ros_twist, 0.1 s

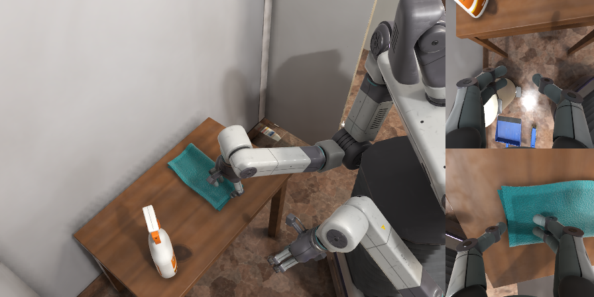R 617 -166 490, 13 -6 -99, 63 -76 13, 44, tips 0 -31 145, 12 30 147, -12 30 147. L 493 104 569, 46 -18 -87, -72 -65 -25, 42, tips 0 30 145, 12 -29 147, -12 -29 147. Camera 646 531 1567, -2 -62 -78, -100 8 -3

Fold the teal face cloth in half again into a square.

right_twist: {linear: {x: 0.002, y: -0.002, z: -0.060}, angular: {x: 0.00, y: 0.00, z: 0.00}}
right_gripper: {position: 0.044}
right_thumb: {thumb_x: 0.000, thumb_y: 0.000, thumb_z: 0.000}
right_index: {index_x: 0.000, index_y: 0.000, index_z: 0.000}
right_middle: {middle_x: 0.000, middle_y: 0.000, middle_z: 0.000}
left_twist: {linear: {x: 0.000, y: 0.000, z: 0.000}, angular: {x: 0.00, y: 0.00, z: 0.00}}
left_gripper: {position: 0.042}
left_thumb: {thumb_x: 0.000, thumb_y: 0.000, thumb_z: 0.000}
left_index: {index_x: 0.000, index_y: 0.000, index_z: 0.000}
left_middle: {middle_x: 0.000, middle_y: 0.000, middle_z: 0.000}
